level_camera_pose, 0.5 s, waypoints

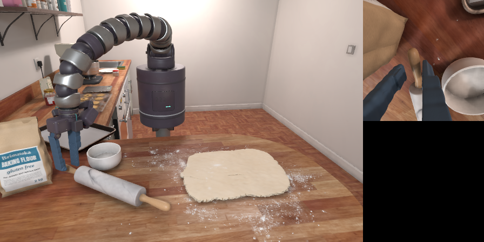R -398 482 718, -4 99 -11, 44 12 89, 40. Camera 530, 0 40 92, 100 -1 0
R401621430496599489544512589040

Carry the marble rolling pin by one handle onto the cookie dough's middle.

R399629427495599488544513589040
